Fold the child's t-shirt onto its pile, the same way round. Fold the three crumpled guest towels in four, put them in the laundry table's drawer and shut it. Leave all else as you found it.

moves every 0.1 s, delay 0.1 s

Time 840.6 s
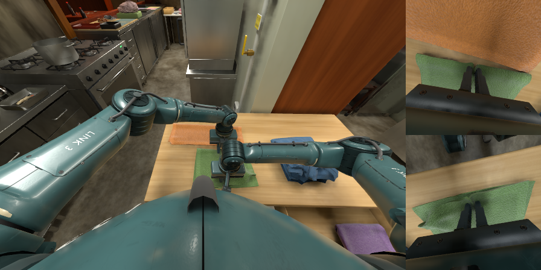C549 R524639305499600507400500498013e598576292 L523640339500600497600500500009e464554308 E500549

hold
R500503500499500499507
hold
R500503500500500500500
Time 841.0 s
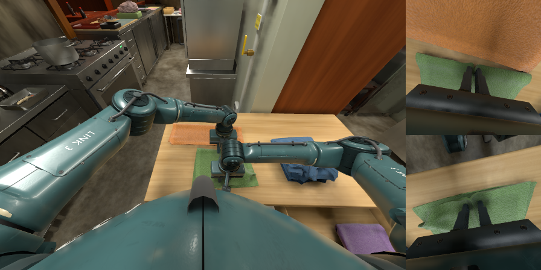C549 R523639305500600507400500498021e597576293 L523640339500600497600500500009e464554308 E500549

hold
R501503500500500500508
hold
hold
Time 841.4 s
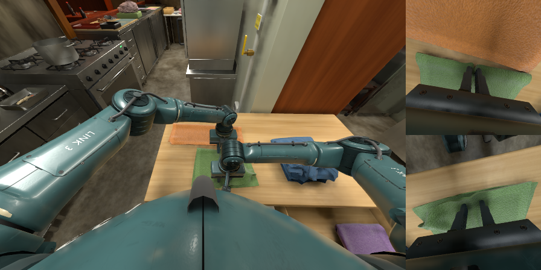C549 R524639305500600507400500498028e598576292 L523640339500600497600500500009e464554308 E500549

hold
R500503500500500500508
hold
hold
hold
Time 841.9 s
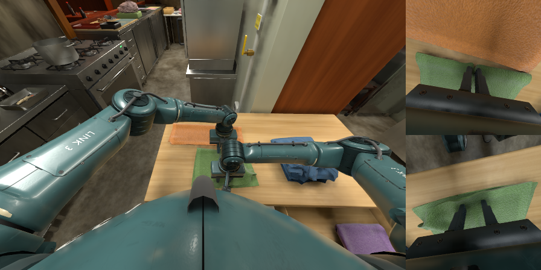C549 R523639305500600508400500498035e598576292 L523640340500600497600500500009e464554308 E500549

R500503500499500500507
hold
hold
hold
R500502500500500500508
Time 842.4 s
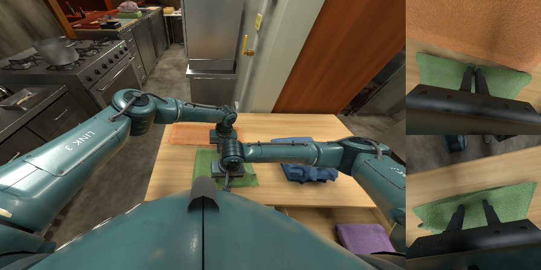C549 R523639305500600507400500498042e598576292 L523640340500600497600500500009e464554308 E500549

hold
R501503500
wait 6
R501504500
hold
R501503500
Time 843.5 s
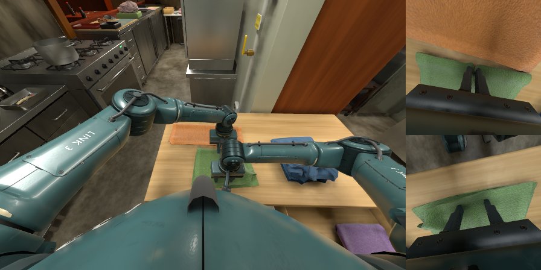C549 R523639305500600507400500498049e598576292 L523640340500600497600500500009e464554308 E500549

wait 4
R501501500 L499502500
R501500500 L499500500
R500498500499501500500 L499498501
R500496500498501500503 L500496501
R500495500 L500494500
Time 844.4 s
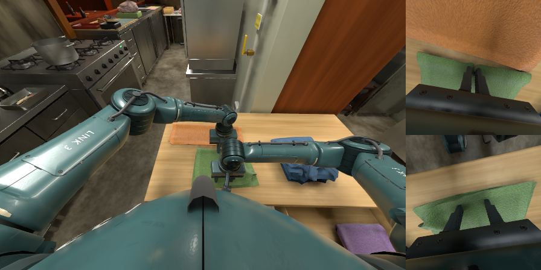C549 R523638305500600506400500498050e598576292 L523639339500600496600500500009e463553308 E500549

R500494500499500499497 L500493500
R500494500 L500493500
R500495501499500500503 L500494500
R500495500 L500495500
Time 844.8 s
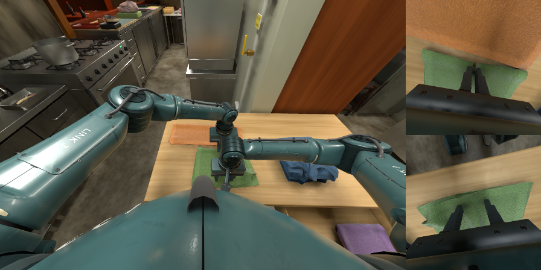C549 R523636305500600504400501498051e597575293 L523636339500600496600500500009e462552308 E500549

R500496500499500500500 L500496500
hold
hold
hold
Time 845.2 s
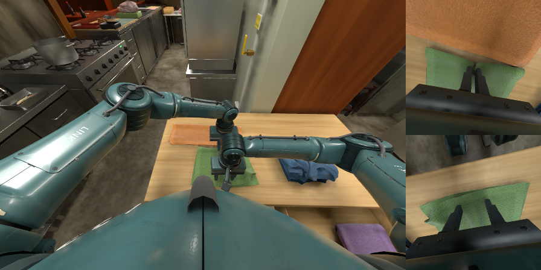C549 R523634305500600503400500498052e597574293 L523634339500600496600500500009e462551308 E500549

R501501500 L500500500
R501502500500500500504
R501503501499501500500
R501504501
R500503500
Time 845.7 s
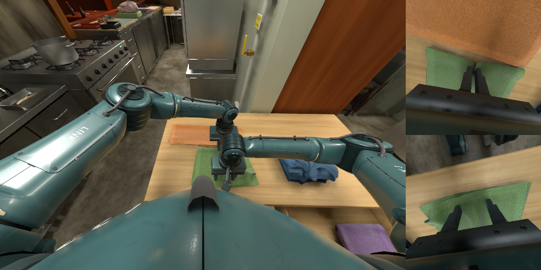C549 R524635305500600502400500499056e598575293 L523634339500600496600500500009e462551308 E500549

R501503500
hold
hold
hold
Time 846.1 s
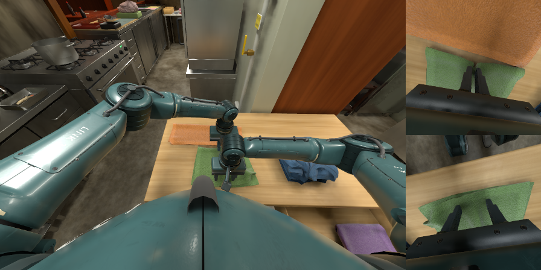C549 R524636305500600502400500499056e598575293 L523634339500600496600500500009e462551308 E500549

hold
R500502500
R500504500
R499504500
R499503501
R500503500
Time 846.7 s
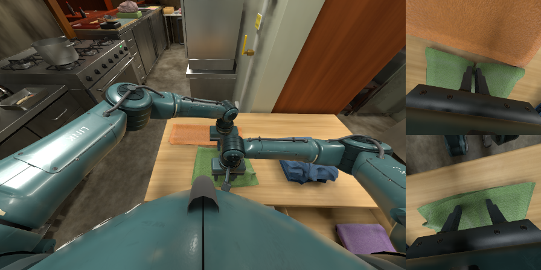C549 R524638306500600502400500499056e597576292 L523634339500600496600500500009e462551308 E500549

R500503500
R500503500
R500503500
R500503500
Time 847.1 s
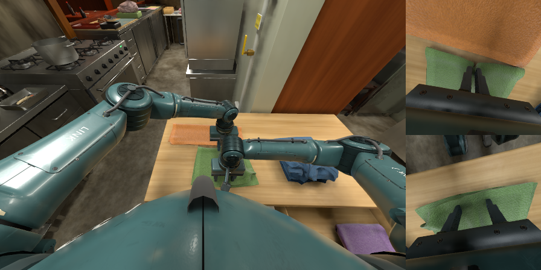C549 R524639306500600502400500499056e597576292 L523634339500600496600500500009e462551308 E500549

R500503500
hold
R500503500499500500497
hold
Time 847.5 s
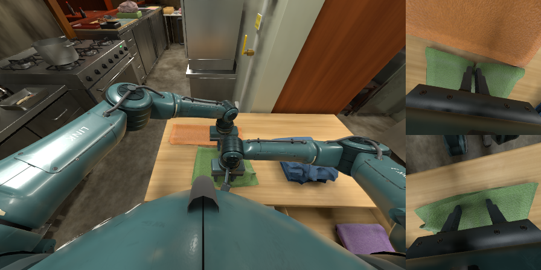C549 R524639306500600502400500499054e597576292 L523634339500600496600500500009e462551308 E500549

hold
hold
R501503500500501500496
hold
R501503500500500500500
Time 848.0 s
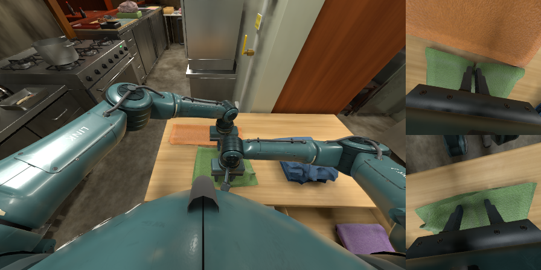C549 R524639306500600502400500500050e597576292 L523634339500600496600500500009e462551308 E500549

hold
R501503500500500500496
hold
R501504499500500499497
hold
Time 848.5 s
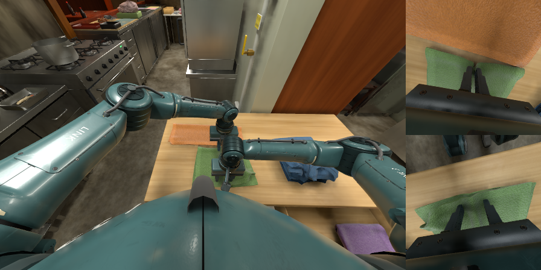C549 R524639306500600502400500499043e598576292 L523634339500600496600500500009e462551308 E500549

R500503499499500500497
hold
hold
hold
